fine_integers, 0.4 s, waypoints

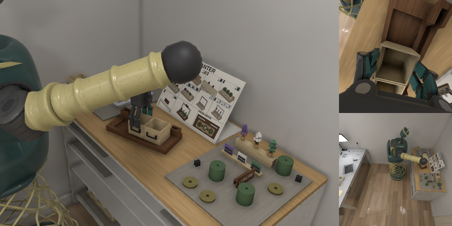R 562 -144 90, 1 0 -100, 94 35 1, 81. Base. Camera -157 -1192 915, 55 65 -53, 78 -62 4
56160,-14436,8994,17842,25740,33,8130,0,0,0

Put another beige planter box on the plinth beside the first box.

56083,-14497,8765,17847,25733,45,9444,-3,1,1
